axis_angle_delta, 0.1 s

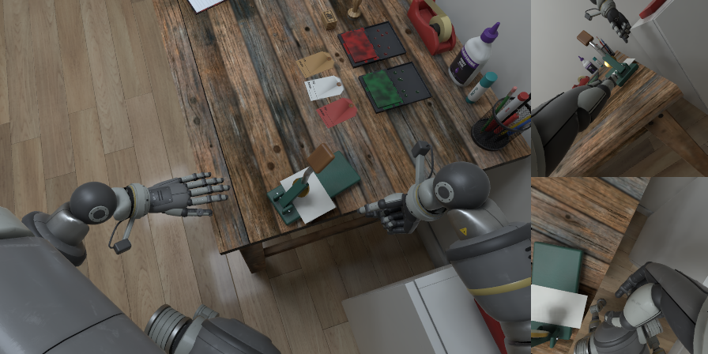R 572 -116 836, -38 73 -56, 26 -50 -83, 14, tips 12 21 105, 13 58 106, 5 37 62, -8 34 56, -18 33 50. L 430 206 789, 19 -18 -97, -68 68 -26, 25, tips 46 -87 62, 23 -121 81, 4 -129 85, -15 -122 82, -33 -103 71. Camera 317 -46 1516, 32 19 -93, 46 -89 -3

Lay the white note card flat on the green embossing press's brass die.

right position: -0.1 -0.6 0.8; rotation: 0.16 0.86 0.48 0.2; gripper: 1.7; thumb: 0.0 -0.2 0.0; index: 0.0 0.2 0.0; middle: 0.0 0.0 0.0; ring: 0.0 -0.1 -0.1; little: 0.1 0.0 0.0
left position: 0.0 0.0 0.0; gripper: 2.5; thumb: 0.1 0.0 0.0; index: 0.0 0.0 0.0; middle: 0.0 0.0 -0.1; ring: 0.0 0.0 0.0; little: 0.0 0.0 0.0
